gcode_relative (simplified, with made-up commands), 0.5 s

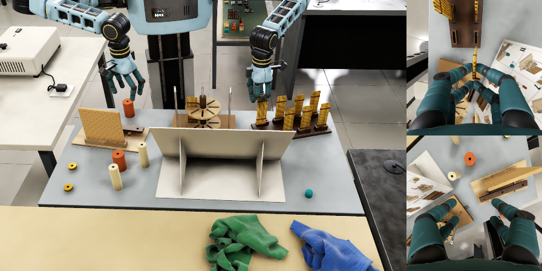R 403 -197 1062, 0 0 -100, -70 -72 0, 59, tips 19 -38 131, 19 38 131, -19 38 131, -19 -38 131. L 456 239 1001, 1 0 -100, 100 4 1, 0, tips 19 8 130, 19 -7 131, -19 -6 130, -19 4 131. Base. Camera 1461 -151 1754, -74 14 -65, 20 98 -1

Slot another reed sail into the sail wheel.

T1 G91 G1 X0.2 Y-0.5 Z-0.2 A0.0 B0.0 C0.0 S59.9
T2 G91 G1 X-17.8 Y-123.0 Z47.8 A0.0 B-0.1 C25.7 S0.0
